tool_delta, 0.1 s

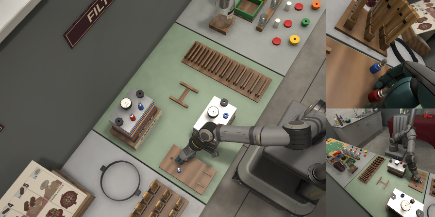R -18 1402 348, 0 100 0, -90 0 -43, 28, tips 13 19 104, 18 59 106, 4 59 105. Base. Camera 2215, -8 92 39, 100 8 0

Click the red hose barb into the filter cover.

R501501499500500500495t500505501i500497501m499496501 B500500500
